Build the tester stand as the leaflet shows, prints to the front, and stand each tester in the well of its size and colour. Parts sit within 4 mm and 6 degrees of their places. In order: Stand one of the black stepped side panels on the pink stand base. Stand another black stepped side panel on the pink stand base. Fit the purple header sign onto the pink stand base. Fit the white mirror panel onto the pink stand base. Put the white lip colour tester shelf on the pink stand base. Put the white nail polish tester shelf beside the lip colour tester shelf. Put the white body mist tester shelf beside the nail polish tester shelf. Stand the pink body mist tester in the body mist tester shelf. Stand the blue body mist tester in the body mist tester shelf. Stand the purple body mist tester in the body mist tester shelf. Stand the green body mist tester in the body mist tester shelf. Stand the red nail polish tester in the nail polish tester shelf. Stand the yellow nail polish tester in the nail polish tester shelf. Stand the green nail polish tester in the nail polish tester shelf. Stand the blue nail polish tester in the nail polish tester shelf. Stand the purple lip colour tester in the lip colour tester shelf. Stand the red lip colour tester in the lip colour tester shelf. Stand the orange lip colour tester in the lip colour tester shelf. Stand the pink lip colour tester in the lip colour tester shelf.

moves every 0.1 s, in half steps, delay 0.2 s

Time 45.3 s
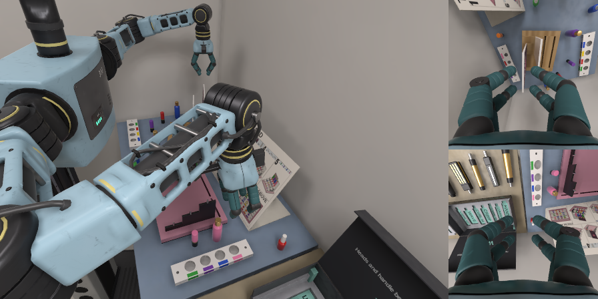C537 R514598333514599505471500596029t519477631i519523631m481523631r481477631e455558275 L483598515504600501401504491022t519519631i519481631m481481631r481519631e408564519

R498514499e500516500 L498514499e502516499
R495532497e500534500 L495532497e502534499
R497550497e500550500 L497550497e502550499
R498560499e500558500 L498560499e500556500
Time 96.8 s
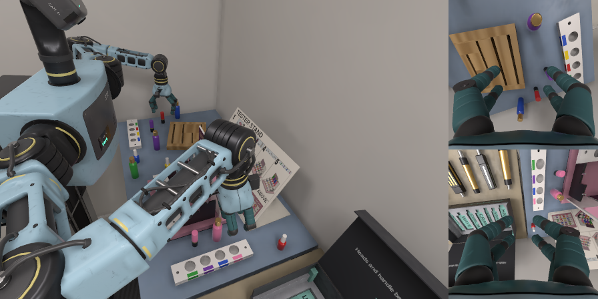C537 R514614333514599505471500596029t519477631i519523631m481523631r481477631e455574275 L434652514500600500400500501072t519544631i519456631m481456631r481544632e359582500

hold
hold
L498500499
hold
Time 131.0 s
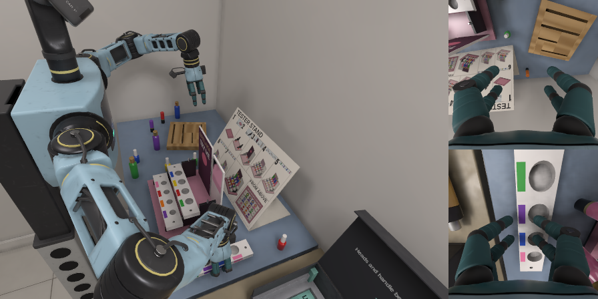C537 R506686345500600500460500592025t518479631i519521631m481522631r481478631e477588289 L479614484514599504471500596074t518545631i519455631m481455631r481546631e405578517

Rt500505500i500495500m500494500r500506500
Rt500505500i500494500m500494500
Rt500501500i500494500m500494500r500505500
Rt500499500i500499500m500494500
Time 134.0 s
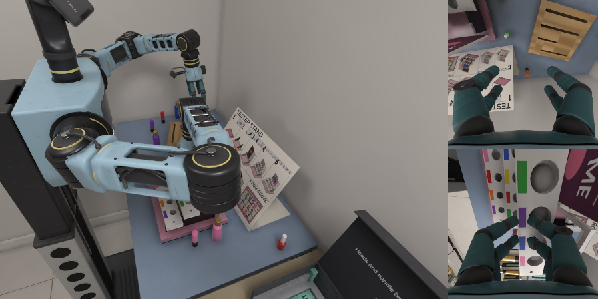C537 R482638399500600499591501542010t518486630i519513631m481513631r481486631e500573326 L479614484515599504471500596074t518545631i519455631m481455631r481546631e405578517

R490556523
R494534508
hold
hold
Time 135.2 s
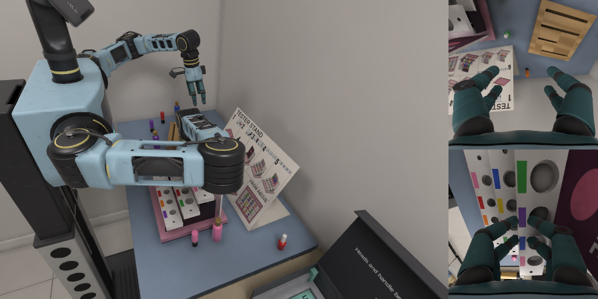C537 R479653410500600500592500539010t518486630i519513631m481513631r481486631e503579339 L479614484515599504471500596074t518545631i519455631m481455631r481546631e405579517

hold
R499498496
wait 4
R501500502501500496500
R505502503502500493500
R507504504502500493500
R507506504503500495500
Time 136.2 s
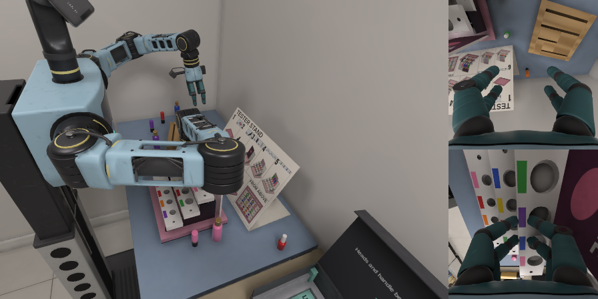C537 R479653410500600500592500539010t518486630i519513631m481513631r481486631e503579339 L479614484515599504471500596074t518545631i519455631m481455631r481546631e405579517

R507508502
R507508502501500498500t500520491i500468480m500469480r500531482
R504510499
R502510499
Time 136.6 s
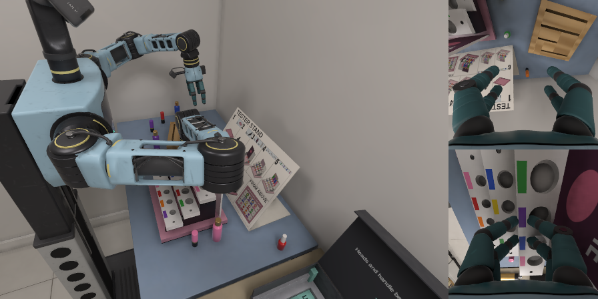C537 R481654411503600502592496539010t518486630i519513631m481513631r481486631e503580340 L479614484515599504471500596074t518545631i519455631m481455631r481546631e405579517

R499512498
R498512499
R498514499
R499514498
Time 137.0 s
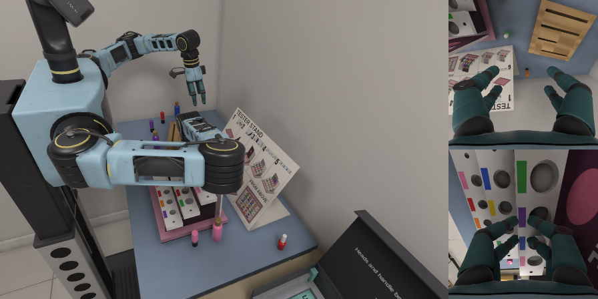C537 R481656411504600502592496539010t518486630i519513631m481513631r481486631e503581340 L479614484515599504471500596074t518545631i519455631m481455631r481546631e405579517

R499512498
R499512496
hold
R497504497
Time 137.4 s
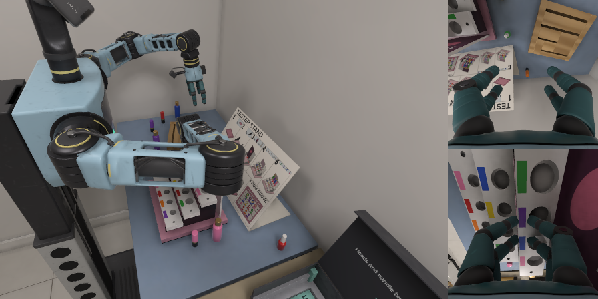C537 R481659411504600502592496539010t518486630i519513631m481513631r481486631e503582341 L479614484515599504471500596074t518545631i519455631m481455631r481546631e405579517

hold
hold
R499498498
hold
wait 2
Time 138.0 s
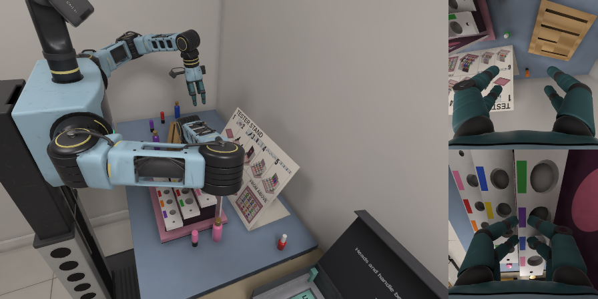C537 R481659411504600502592496539010t518486630i519513631m481513631r481486631e503582341 L479614484515599504471500596074t518545631i519455631m481455631r481546631e405579517

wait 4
Rt500515494i500475486m500475486r500524488
Rt500505498i500491496m500491496r500509497
Rt500499500i500501500m500501500r500499500
Rt500497500i500503500m500503500r500497500
Rt500495500i500505500m500505500r500495500
Rt500491500i500509500m500509500r500492500
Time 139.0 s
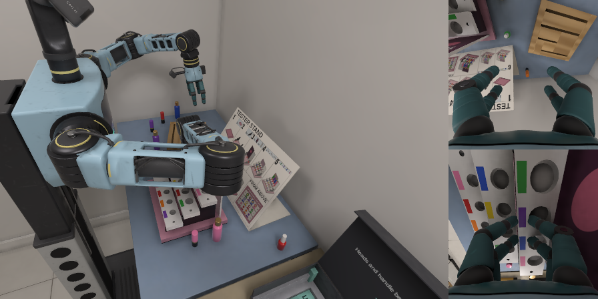C537 R481659411504600502592496539013t518485631i519514631m481514631r481485631e503582341 L479614484515599504471500596074t518545631i519455631m481455631r481546631e405579517

Rt500493500
Rt500496500i500505500m500505500r500496500
R498496499
R497478497
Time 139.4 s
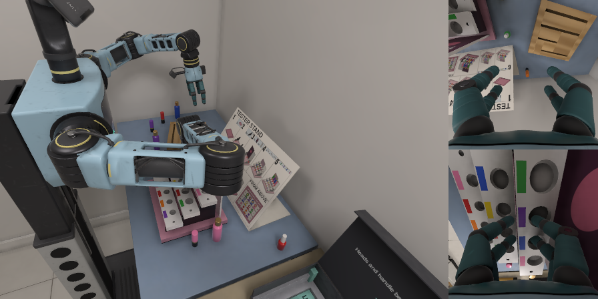C537 R481659411504600502592496539029t518477631i519523631m481522631r481477631e503582341 L479614484515599504471500596074t518545631i519455631m481455631r481546631e405579517

R497458495
R497442482500496500500
R497440466499490502500
R494462429499480502500
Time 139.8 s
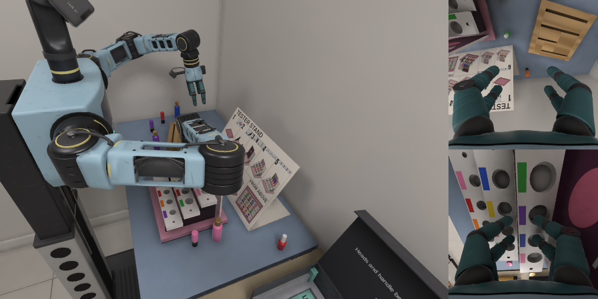C537 R481655411504600502592496539030t518476631i519523631m481523631r481477631e503580339 L479614484515599504471500596074t518545631i519455631m481455631r481546631e405579517

R499486395497472503500t500498500i500503500m500503500r500497500
R519502369497472503500e465496360
R544504356497476503500
R565500356497484503500
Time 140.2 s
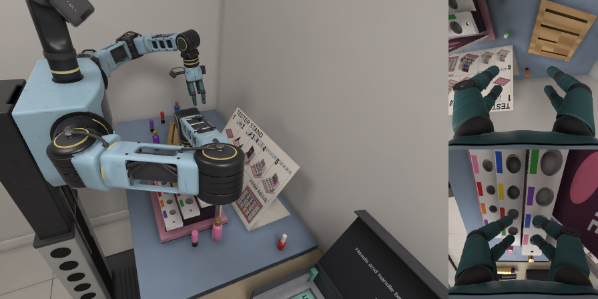C537 R481649402503600502588497548031t518476631i519524631m481524631r481477631e501578329 L479614485515599504471501596074t518545631i519455631m481455631r481546631e405579517

R577498363497488503500
R581502385496490501500
R580512412496488501500
R573534454496488501500
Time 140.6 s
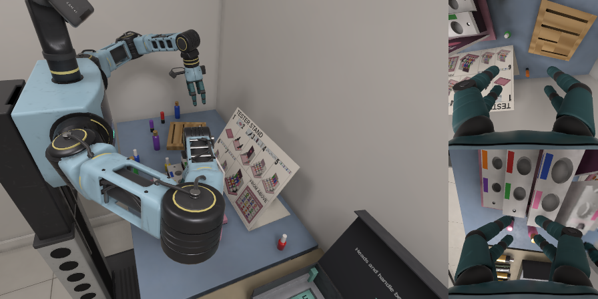C537 R492649376501600502581498558035t518474631i519526631m481526631r481474631e487580298 L479614484515599504471500596074t518545631i519455631m481455631r481546631e405579517

R563554489498488501500
R543560507498490499500
R523554510e526508526
R507536504e514504515
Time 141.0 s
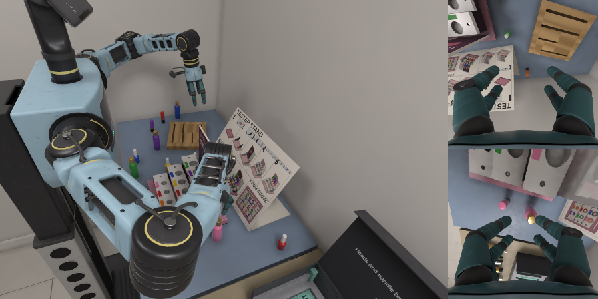C537 R503654368499600501578500563035t518474631i519526631m481526631r481474631e485581296 L479614484515599504471500596074t518545631i519455631m481455631r481546631e405579517

R500518500e506502507
Re502500501
hold
hold
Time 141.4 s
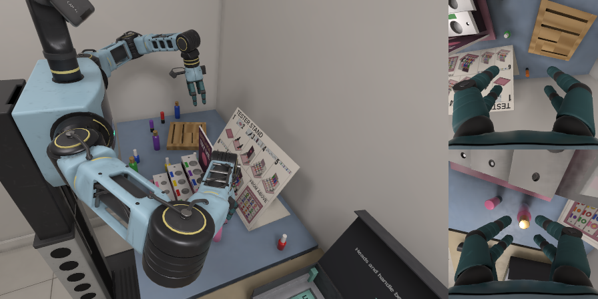C537 R506661370500600500576500565035t518474631i519526631m481526631r481474631e488582299 L479614484515599504471500596074t518545631i519455631m481455631r481546631e405578517

hold
hold
R499516502
R497534505
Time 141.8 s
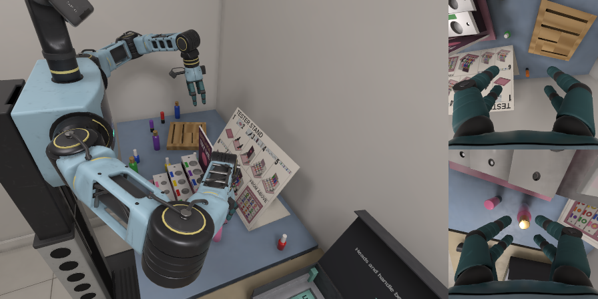C537 R506661370500600500576500565035t518474631i519526631m481526631r481474631e488582299 L479614484515599504471500596074t518545631i519455631m481455631r481546631e405578517

R497550505
R497556505501500502500
R499552502
R498544501t500505501i500493500m500493500r500506500
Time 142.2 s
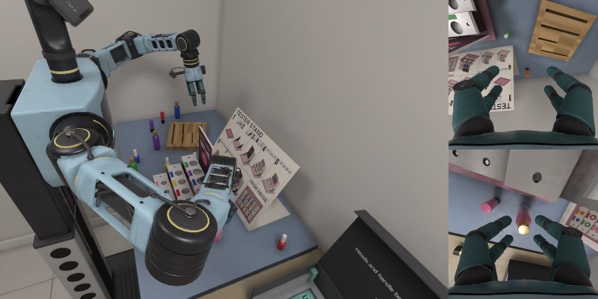C537 R506666370500600500576500565035t518474631i519526631m481526631r481474631e489584301 L479614484515599504471500596074t518545631i519455631m481455631r481546631e405578517

R498528499t500511500i500487500m500487500r500512500
Rt500512500i500487500m500487500r500512500
Rt500503499i500496499m500496499r500504499
Rt500508498i500488496m500488496r500512496
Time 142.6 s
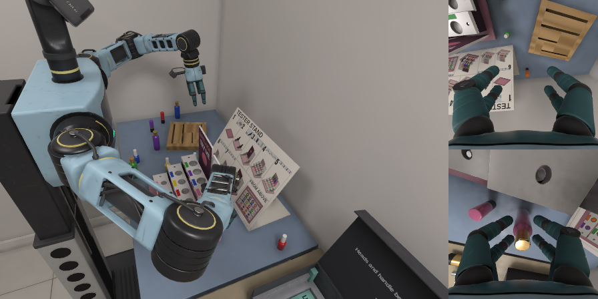C537 R506674371499600500576501565026t518479631i519522631m481521632r481478631e490586303 L479614484515599504471500596074t518545631i519455631m481455631r481546631e405578517

Rt500502499i500495498m500495498r500504498
Rt500509497i500486495m500486495r500513496
Rt500513495i500480491m500480491r500519492
R498494499t500515493i500477488m500477488r500523489
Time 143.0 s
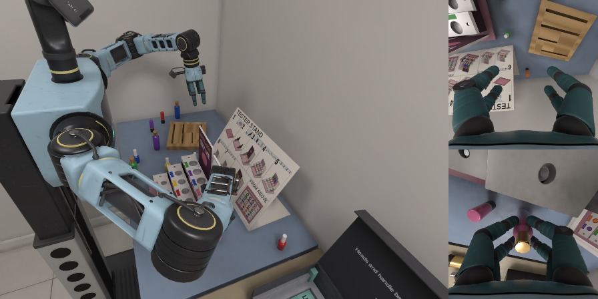C537 R506674371499600500576500565009t518487630i519512630m481512630r481487630e490587303 L479614484515599504471500596074t518545631i519455631m481455631r481546631e405578517

R498474499i500479489m500479489r500521489
R500450492499498498500t500512495i500481491m500482491r500519491
R505424472499492498500t499510496i500483492m500484492r500517492
R507404450498482499500t499509497i500485493m500485493r500516493
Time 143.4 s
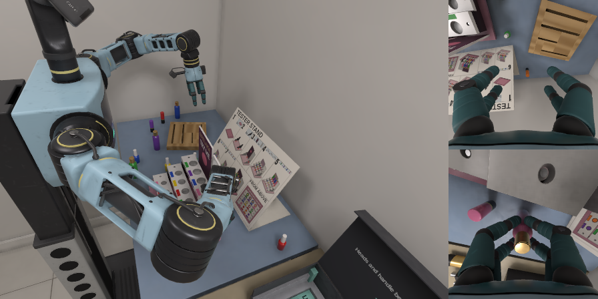C537 R506673370499600500576500565003t519490629i519509629m481508629r481490629e490586302 L479614484515599504471500596074t518545631i519455631m481455631r481546631e405578517

R508384438497470497500t499508497i500486493m500486493r500515493
R502370439495460497500t499507497i500487494m500487494r500513494
R490362470495448495500t499506498i500488495m500488495r500512495
R476362511492440494500i500489496m500490496r500511496e495464495
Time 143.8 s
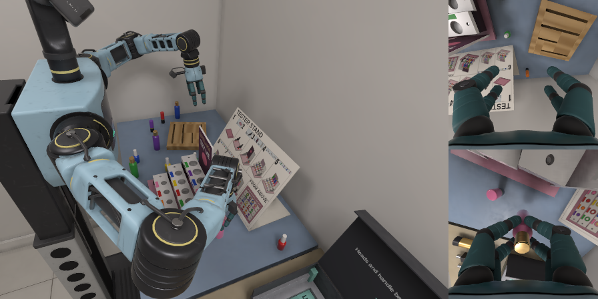C537 R508655363502600500568499573003t519490629i519509630m481509630r481489630e481582291 L479614484515599504471500596074t518545631i519455631m481455631r481546631e405578517

R463376555492436492500t499505498i500490496r500510496e532452533
R453392587494436491500i500491496m500491496r500510496e554444562
R446414609495432491500t499504499i500492497m500492497r500509497e565442582
R441436619497426490500i500493497m500493497r500508497e566442600
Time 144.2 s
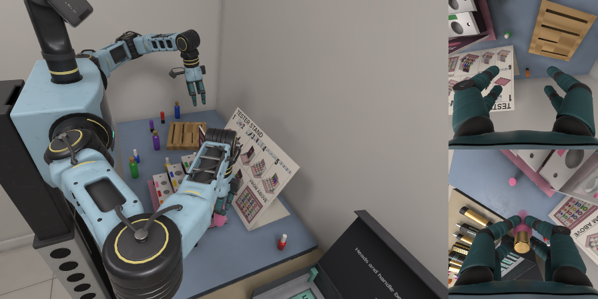C537 R504633365507600498540499592003t519489630i519509630m481509630r481489630e483575294 L479614484514599504471500596074t518545631i519455631m481455631r481546631e406579517

R446474616497420490500m500494497r500507497e562458599
R453514604499418490500t499503499i500494498m500494498r500507498e551478592
R466552582502424491500i500495498m500496498r500505498e539504570
R477574560504436493500t499502500i500496499m500496499r500504499e528520552
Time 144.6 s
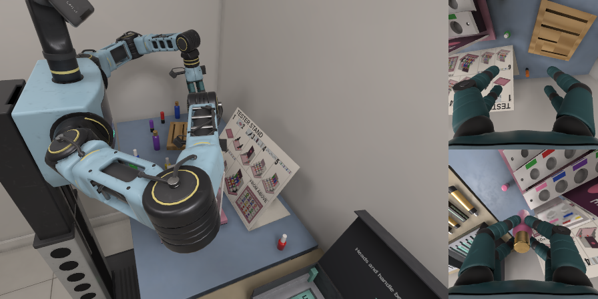C537 R497624382512599499505500600004t519489630i519510630m481509630r481489630e491568306 L479614484514599504471500596074t518545631i519455631m481455631r481546631e406579517

R487574537503456495500i500497499m500497499
R493560519503474497500t499501499m500498499r500503499
R496536507t499501499i500498499
R496518501502494499500i500499500m500499500r500502500
